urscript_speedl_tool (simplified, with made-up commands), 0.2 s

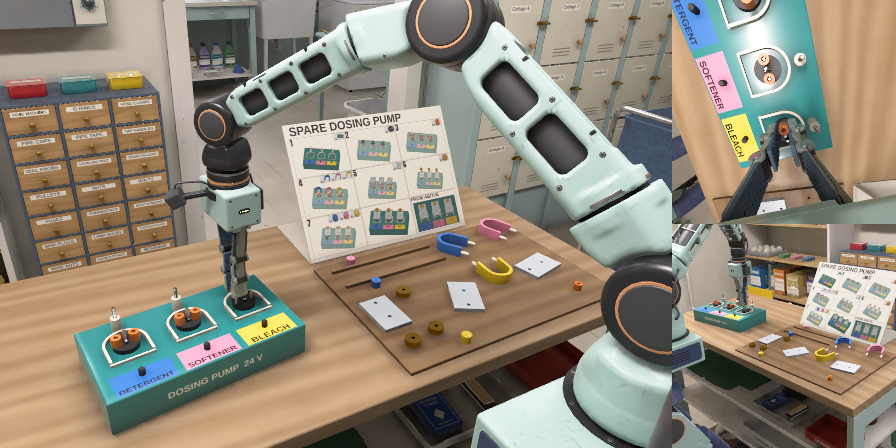R -153 524 780, 0 100 0, -58 0 81, 14. Base. Camera 635, 1 46 89, 100 -3 0

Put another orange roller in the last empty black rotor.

speedl(in_tool([0.000, 0.000, 0.023, 0.00, 0.00, 0.00]), a=5)
rq_move(255)
set_base([0.000, 0.000, 0.00])
